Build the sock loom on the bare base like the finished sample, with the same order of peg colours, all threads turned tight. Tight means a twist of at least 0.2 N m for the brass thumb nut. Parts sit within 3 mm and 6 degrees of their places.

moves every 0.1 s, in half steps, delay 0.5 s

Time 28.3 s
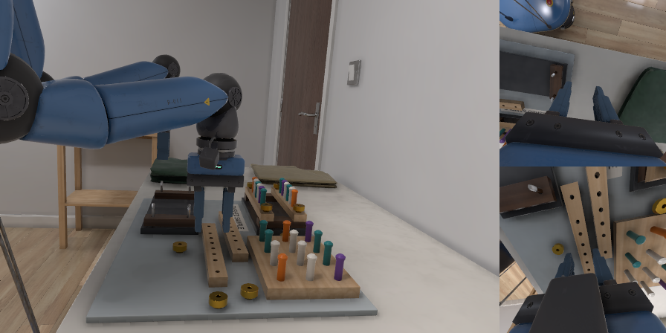C511 R487561403500600500599500516038e433506344 L443545494500600500485500599042e387507440

hold
R500500500
hold
hold
R500500500500500500495
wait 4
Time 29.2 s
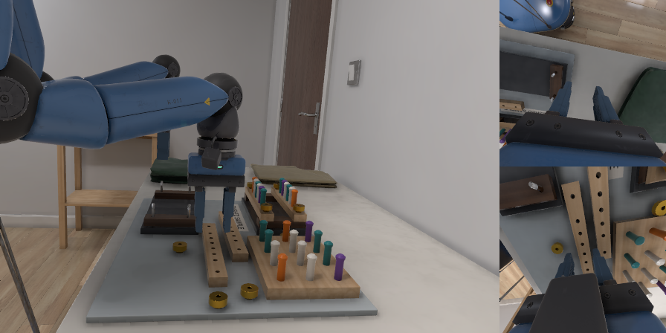C511 R487560402500600500599500517038e433506344 L443545494500600500485500599042e387507440

R500508500
R500520500
R500532500
R500540500
R500536500
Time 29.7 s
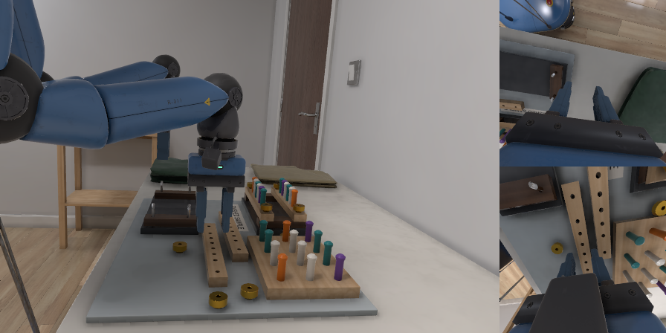C511 R487561402500600500599500517033e433506344 L443545494500600500485500599042e387507440

R502524501
R502512501
R500504500
hold
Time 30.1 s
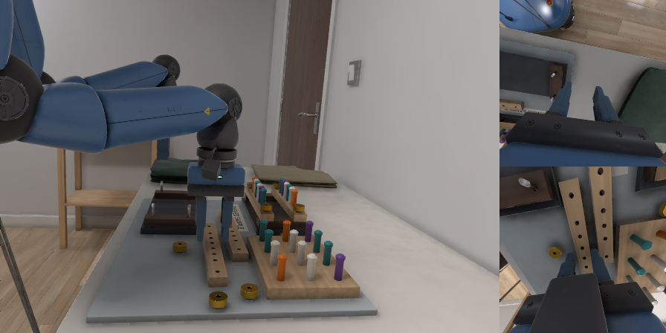C511 R487566403500600500599500517033e433506344 L443545494500600500485500599042e387507440

hold
hold
R500500500500500500467
hold
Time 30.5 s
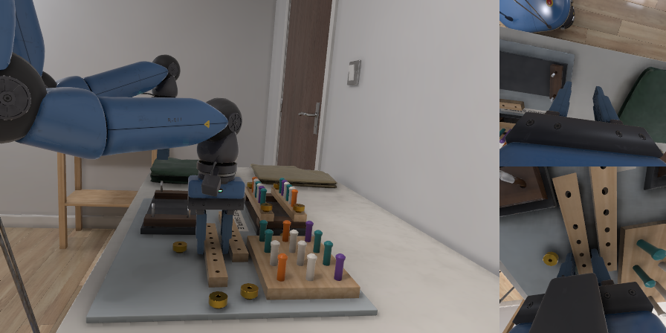C511 R487571403500600500598500517033e433506344 L443545494500600500485500599042e387507440

hold
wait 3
R498492499
R498478499
R499456502
